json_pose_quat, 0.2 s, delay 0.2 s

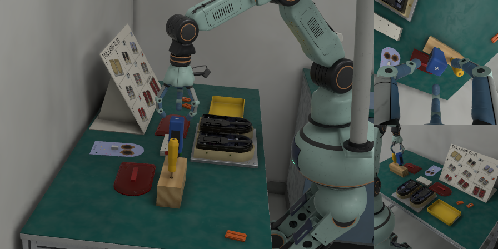R 468 297 247, 0 1 -100, -1 100 1, 70, tips 0 -43 146, 37 22 146, -38 22 147. Base. Camera 321 1789 871, 7 -91 -40, -99 -10 6
{"arm": {"position": [0.468, 0.297, 0.247], "rotation": [0.000, 0.005, -1.000, -0.005], "gripper": 0.070, "thumb": [0.000, -0.043, 0.146], "index": [0.037, 0.022, 0.146], "middle": [-0.038, 0.022, 0.147]}, "base": [0.000, 0.000, 0.000]}

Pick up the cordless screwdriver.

{"arm": {"position": [0.468, 0.297, 0.236], "thumb": [0.000, -0.043, 0.147], "index": [0.037, 0.021, 0.146], "middle": [-0.037, 0.022, 0.147]}}
